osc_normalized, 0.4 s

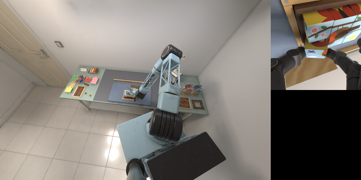R 620 -59 84, 63 -3 -78, 48 80 36, 40, tips 0 -32 175, 30 96 176, 0 30 178, -30 94 177. Base. Head -22 57. Camera 5 177 1157, 50 -20 -84, -37 -93 0

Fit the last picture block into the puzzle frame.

[0.000, -0.002, -0.039, -0.043, -0.063, -0.001, 0.68, 0.000, 0.000, 0.000, 0.000, 0.000, 0.000, 0.000, 0.000, 0.000, 0.000, 0.000, 0.000, 0.000, 0.000, 0.000, 0.000, 0.000]
